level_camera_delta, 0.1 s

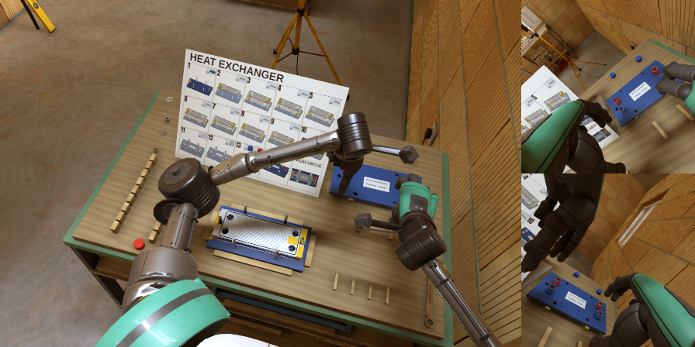R 332 731 460, 11 91 41, 31 -42 85, 64, tips 15 7 124, 23 86 125, 6 86 125, -10 40 66, -22 39 59. L 215 707 511, -5 99 -16, -29 -17 -94, 64, tips 15 -7 124, 24 -86 125, 7 -86 125, -10 -40 66, -21 -39 60. Base. Camera 907, 3 81 59, 100 -4 0

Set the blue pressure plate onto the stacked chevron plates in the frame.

R497500501500500500500t500500500m500500500r500500500l500500500 L497500501500500499501t500500500i500500500m500500500r500500500l501500499 B506489476
